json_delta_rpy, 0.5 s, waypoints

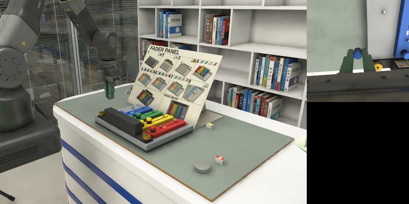R 463 53 102, 0 1 -100, 0 -100 -1, 18. Base. Camera -120 -880 465, 62 70 -34, 75 -67 -1

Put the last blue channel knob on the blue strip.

{"arm": {"position": {"x": 6.2, "y": -118.0, "z": -1.5}, "rotation": {"roll": -0.5, "pitch": 0.0, "yaw": 0.0}, "grip": 0.00}}
